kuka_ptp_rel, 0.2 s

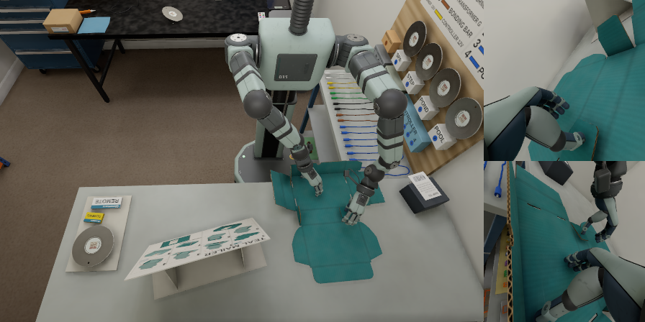R joints 98 -9 40 92 17 23 -37, 445 104 875, -2 1 -100, 72 69 0, 81, tips 13 -11 103, 18 89 104, 3 88 105, -11 91 102. L joints 100 8 -17 81 -46 25 -31, 590 220 895, 21 -18 -96, -88 39 -27, 44, tips 13 -11 104, 18 -68 105, 3 -68 105, -10 -68 102. Torso joints 834. Base. Camera 909 -198 1874, -50 0 -86, 0 100 0

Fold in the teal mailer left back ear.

R: SET_middle({middle_x 0.0, middle_y 1.5, middle_z -0.2})
L: GRIP(44.2)
